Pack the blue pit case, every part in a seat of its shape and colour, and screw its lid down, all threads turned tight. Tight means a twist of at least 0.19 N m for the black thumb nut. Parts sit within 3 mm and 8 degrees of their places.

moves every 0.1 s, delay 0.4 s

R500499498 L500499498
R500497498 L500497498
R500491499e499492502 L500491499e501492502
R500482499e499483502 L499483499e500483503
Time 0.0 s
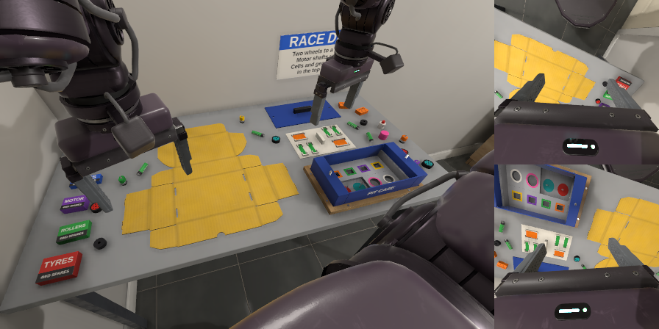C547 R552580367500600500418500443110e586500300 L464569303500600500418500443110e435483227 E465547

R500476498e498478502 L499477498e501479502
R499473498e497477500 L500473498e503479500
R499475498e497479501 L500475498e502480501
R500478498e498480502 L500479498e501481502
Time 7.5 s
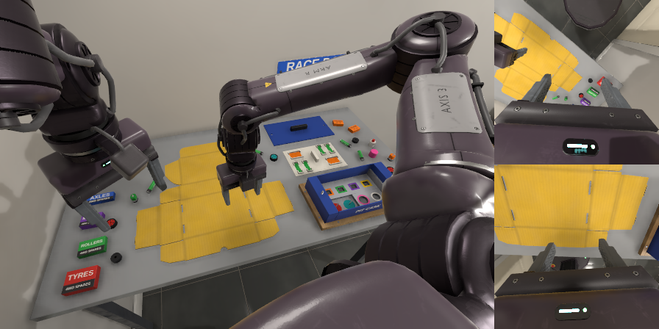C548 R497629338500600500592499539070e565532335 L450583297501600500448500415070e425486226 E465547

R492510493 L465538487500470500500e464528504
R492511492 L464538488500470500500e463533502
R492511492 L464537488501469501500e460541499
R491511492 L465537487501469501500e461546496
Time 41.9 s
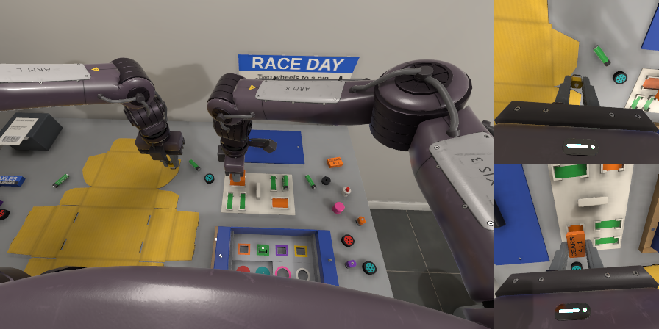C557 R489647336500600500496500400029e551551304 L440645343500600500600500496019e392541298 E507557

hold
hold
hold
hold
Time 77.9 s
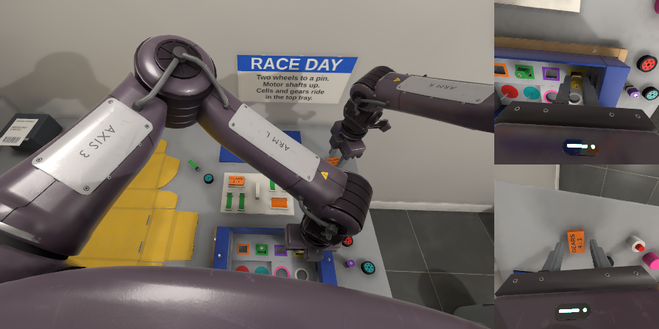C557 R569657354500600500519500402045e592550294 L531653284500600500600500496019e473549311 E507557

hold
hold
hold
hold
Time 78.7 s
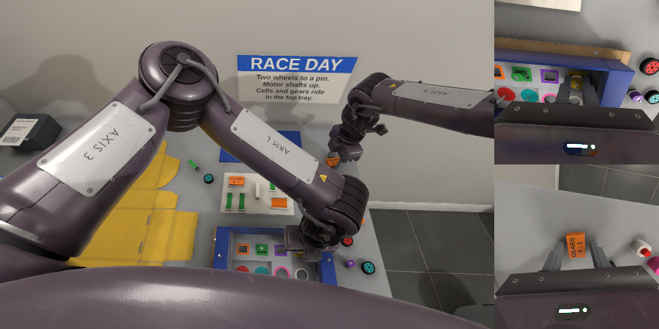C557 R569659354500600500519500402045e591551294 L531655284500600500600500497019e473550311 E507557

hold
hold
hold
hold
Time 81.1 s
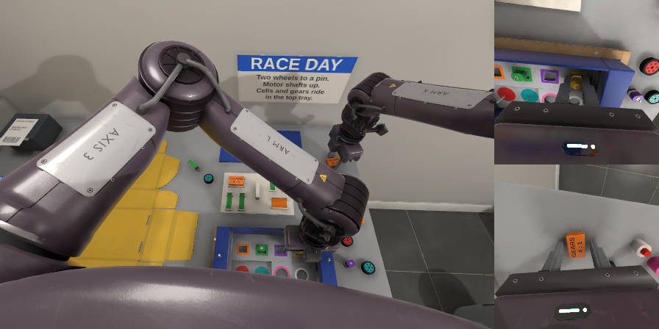C557 R569659354500600500519500402045e591551294 L531655284500600500600500497019e473550311 E507557

hold
R499499499500500500480 L499503499
L499506499500500499510e498509501
Re497499502 L499504499500500499509e496508500
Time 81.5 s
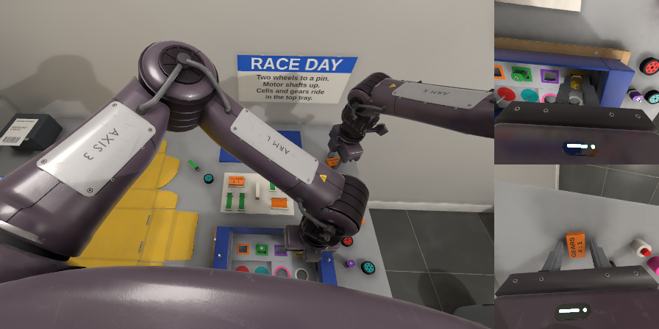C557 R569659354500600500519500402045e591551294 L531655284500600500600500497019e473550311 E507557

L499500499500500500500
L499499499
L499498499
R500498498 L499493499
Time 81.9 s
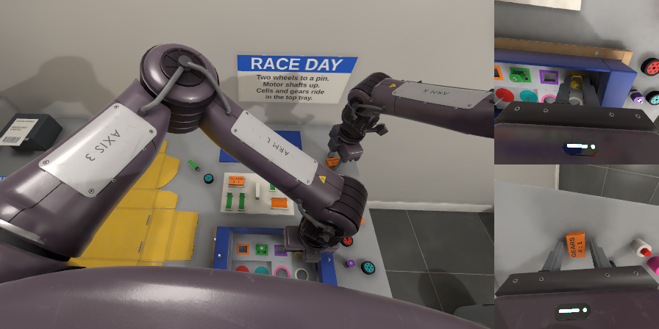C557 R569659354500600500519500402045e591550294 L531656284500600500600500497019e472552311 E507557

R499496499 L497485500
R499494499501500500495 L489477502500497500500
R499493499 L479472504500494500500
R498490499500501500500 L465476507500491500500
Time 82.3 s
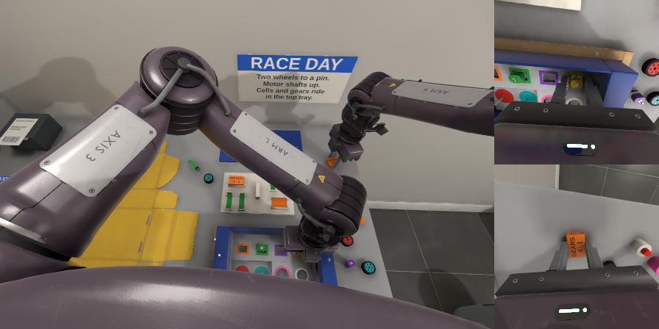C557 R569658354500600500519500402029e591550294 L531655284500600500600500497028e472551311 E507557

R497488498 L454483511500489500500
R494487496500501500500 L448489513500488500500
R491487493500501500500 L447492512500488500500
R489487491500502500500 L447495511500488500500e444492501
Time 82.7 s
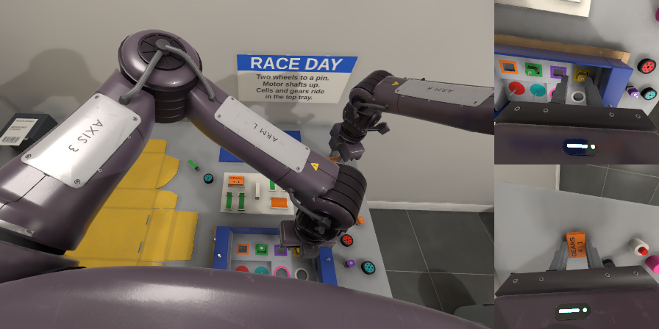C557 R568655354500600500518500402029e592548293 L522644286500600500600500505028e462545315 E507557

R487489489500502500500 L447496512500488501500e445491496
R485491488500502500500 L447497513500488501500e442494491
R484492488500502500500 L447498512500489500500e440496485
R484493488500502500500 L447498512500489500500
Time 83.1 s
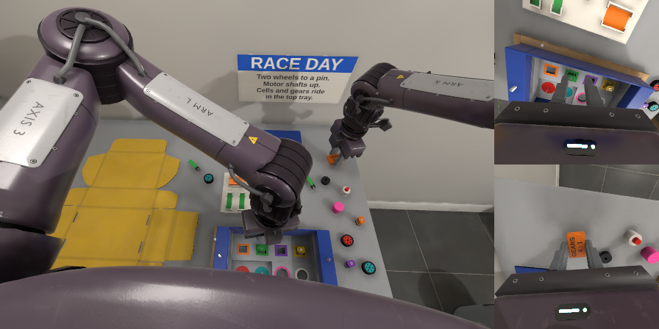C557 R565650352500600500516500401029e594545292 L499641291501600500597499524028e438542318 E507557

R484494487500502500500 L447499513500488501500
R484495486499502500500 L447499513500488501500
R484495487499502500500 L447499512500488500500
R484496487500502500500 L447500513500488500500
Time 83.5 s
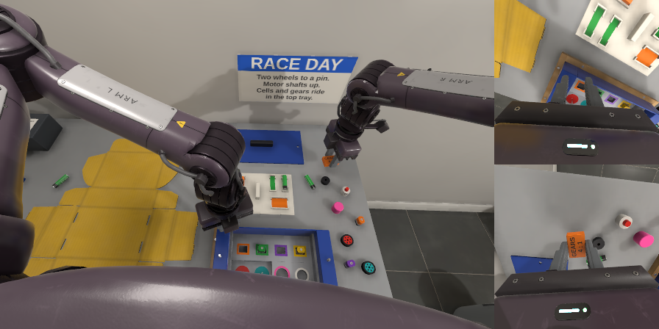C557 R559647347500600501513501401029e596543291 L476640297501600500591499541028e411539311 E507557

R484496487500502500500 L447501512500488501500e458504455
R484497487500502500500 L448500512501488501500e465506454
R484497487500502500500 L448500513501488501500e470510453
R484498487500502500500e495498503 L447501513500488501500e475512455
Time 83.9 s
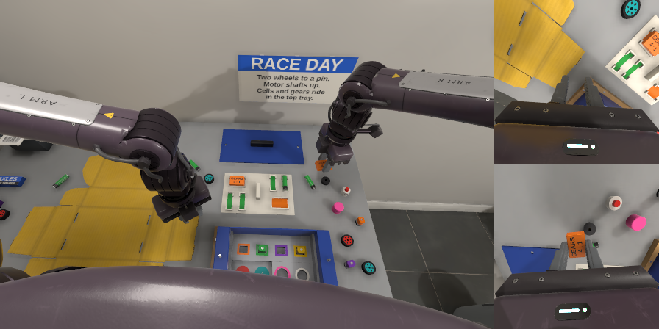C557 R553645342500600500511500401029e596543291 L456640302501600500584499555028e386541294 E507557

R484498487500502500500 L448501512500488500500
R484498487500502500500 L449501512500488500500
R485499486500502500500 L448502512500488501500
R485499487500502500500 L448501513500489501500
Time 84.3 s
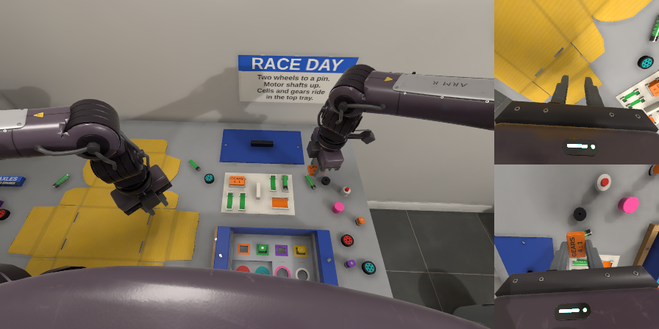C557 R545644336500600500507500400029e595543292 L430640309501600500571500571028e372546272 E507557

R485499487500502501500 L449501512500488501500
R485499487500502501500 L449502512500488501500
R485500486500502500500 L449502512501488501500
R484501487500502500500 L449503512501488501500
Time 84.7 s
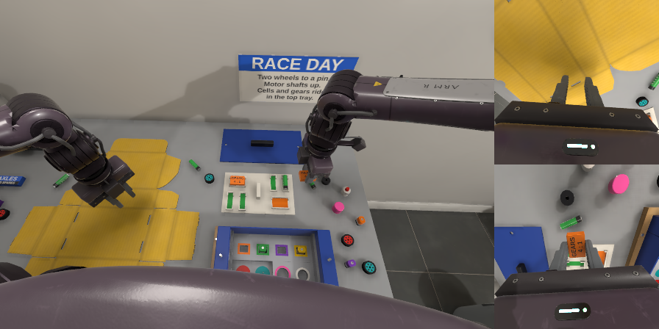C557 R538644331500600500504500400029e593543293 L407641315501600500557500582028e368551257 E507557

R484501487500502500500 L449503512500488501500
R485502488500502500500 L449502513500489501500
R487502488 L449502513501489500500
R489503489500501500500 L449503512501488500500
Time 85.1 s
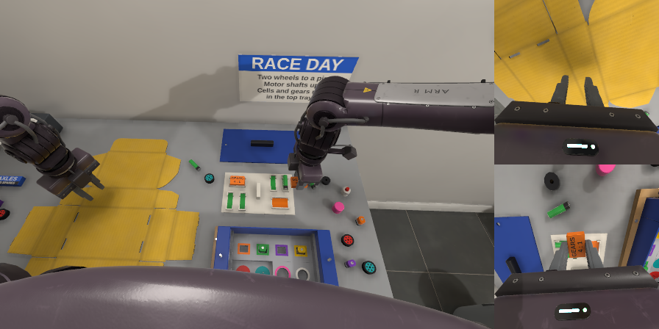C557 R531644326500600500501500400029e591544295 L384643321501600500540500591028e367552252 E507557

R491503491500502500500 L449503512500488501500
R493503493 L450504511500488501500
R495504495 L453504511500489501500
R497504496 L462504509500491501500
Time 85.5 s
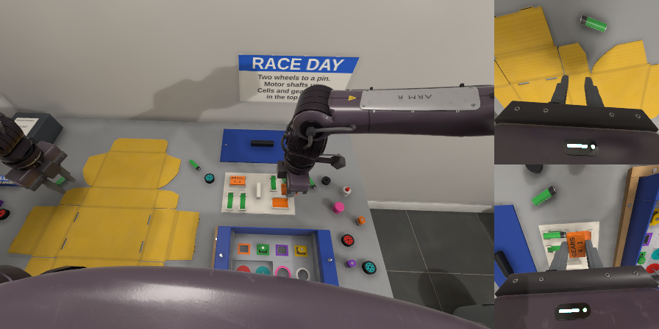C557 R525645321500600500499500400029e588546297 L364644326501600500526500597028e368551257 E507557

R499503497500501500500 L473503506501494501500
R500502497 L483502503501496501500
R500501498 L490501501500497501500
hold
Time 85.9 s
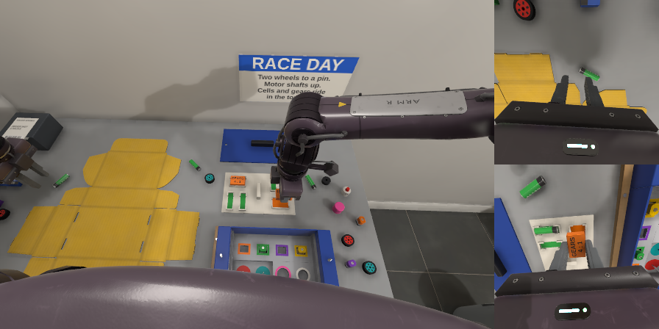C557 R522647319500600500497500400029e586548298 L343647331501600500509500600028e372550270 E507557

L500499499
hold
hold
hold
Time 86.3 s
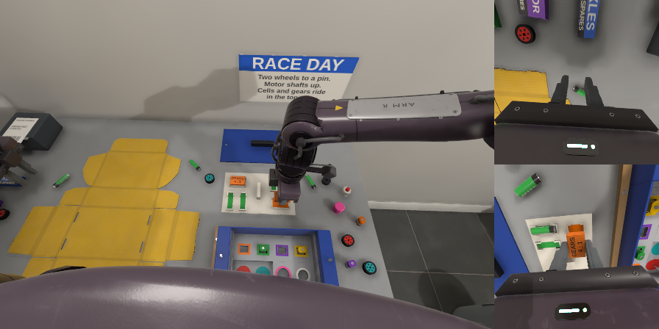C557 R522648318500600500496500400029e586548298 L335648333500600500503500600028e374551275 E507557

hold
R501500499 L502498498
R503500499 L503498497
L503499497
